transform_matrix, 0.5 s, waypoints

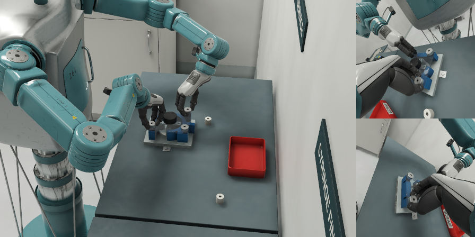R 367 -42 73, 0 -1 -100, 55 84 0, 16, tips 15 31 124, 24 62 125, 6 62 125. L 473 46 73, 0 1 -100, 61 79 1, 17, tips 15 -31 124, 25 -63 125, 6 -62 125. Base. Camera 600 -1296 1062, -9 79 -61, 99 12 0
right matrix: -0.838 0.546 0.002 0.367 0.546 0.838 -0.006 -0.042 -0.005 -0.004 -1.000 0.073; gripper: 0.016; thumb: 0.015 0.031 0.124; index: 0.024 0.062 0.125; middle: 0.006 0.062 0.125
left matrix: -0.790 0.613 0.004 0.473 0.613 0.790 0.014 0.046 0.005 0.014 -1.000 0.073; gripper: 0.017; thumb: 0.015 -0.031 0.124; index: 0.025 -0.063 0.125; middle: 0.006 -0.062 0.125
base: 0.000 0.000 0.000

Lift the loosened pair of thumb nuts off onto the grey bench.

right matrix: -0.965 -0.261 -0.001 0.368 -0.261 0.965 0.000 -0.042 0.001 0.000 -1.000 0.074; gripper: 0.002; thumb: 0.016 0.047 0.119; index: 0.022 0.052 0.123; middle: 0.006 0.055 0.122
left matrix: -0.981 -0.193 0.002 0.472 -0.193 0.981 0.006 0.046 -0.003 0.005 -1.000 0.073; gripper: 0.002; thumb: 0.017 -0.046 0.120; index: 0.023 -0.055 0.123; middle: 0.006 -0.056 0.122
